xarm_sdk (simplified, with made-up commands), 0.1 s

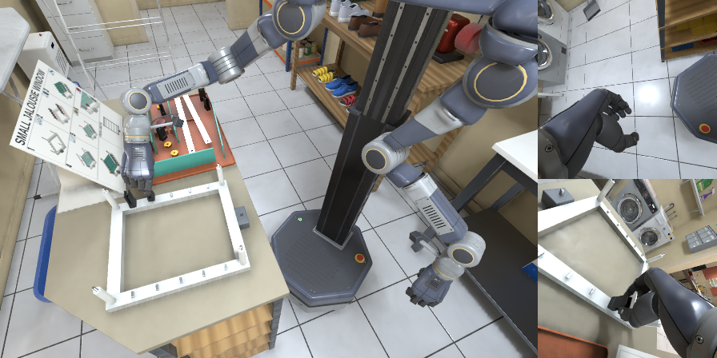R 508 -393 940, 20 -14 -97, 58 82 0, 8, tips 15 31 124, 15 63 125, 7 45 63, -10 42 56, -22 42 51. L 150 348 706, -42 0 -91, -91 0 42, 38, tips 15 -20 124, 21 -73 125, 4 -74 125, -12 -74 122, -28 -76 110. Base. Camera 669 163 1547, -51 -39 -77, -62 78 1
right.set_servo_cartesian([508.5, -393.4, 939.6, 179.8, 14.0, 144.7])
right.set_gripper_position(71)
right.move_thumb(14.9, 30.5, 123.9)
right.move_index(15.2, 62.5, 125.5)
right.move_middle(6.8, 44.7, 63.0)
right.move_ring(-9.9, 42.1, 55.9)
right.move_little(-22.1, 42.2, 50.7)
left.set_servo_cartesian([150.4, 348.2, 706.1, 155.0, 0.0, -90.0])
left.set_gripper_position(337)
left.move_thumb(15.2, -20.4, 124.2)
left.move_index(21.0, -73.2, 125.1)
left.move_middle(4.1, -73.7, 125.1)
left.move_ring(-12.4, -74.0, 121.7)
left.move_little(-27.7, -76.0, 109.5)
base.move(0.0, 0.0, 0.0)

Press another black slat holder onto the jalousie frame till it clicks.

right.set_servo_cartesian([508.4, -393.6, 932.5, 179.9, 13.9, 144.7])
right.set_gripper_position(0)
right.move_thumb(20.3, 69.0, 104.3)
right.move_index(23.7, 24.5, 104.5)
right.move_ring(-10.0, 42.3, 55.8)
right.move_little(-21.7, 42.2, 50.6)
left.set_servo_cartesian([150.4, 348.1, 706.1, 154.9, -0.1, -90.0])
left.set_gripper_position(341)
left.move_thumb(15.3, -20.1, 124.2)
left.move_index(21.0, -73.7, 125.9)
left.move_middle(4.1, -73.6, 125.1)
left.move_ring(-12.4, -73.8, 121.7)
left.move_little(-27.6, -76.5, 109.6)
base.move(-0.2, -0.2, 0.0)
